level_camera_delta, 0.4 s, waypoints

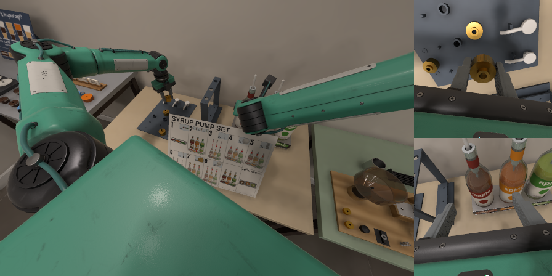R 168 387 408, 26 60 76, 94 0 -33, 90. L -221 552 667, 1 100 1, 73 -1 69, 36. Base. Head 35 54. Camera 691, 0 82 58, 100 0 0

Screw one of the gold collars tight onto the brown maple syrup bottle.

R494513549501499500500 L595441473499485500490 B500500500
